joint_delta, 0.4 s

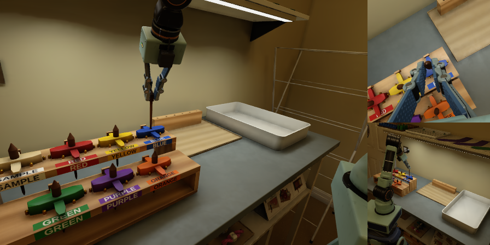R joints 14 21 36 100 -47 53 80, 598 43 271, 42 -29 -86, -58 -82 -1, 14. Torso joints 386. Base. Camera 224 499 409, 46 -81 -36, -85 -52 7

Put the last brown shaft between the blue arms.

R472534466542445446570486
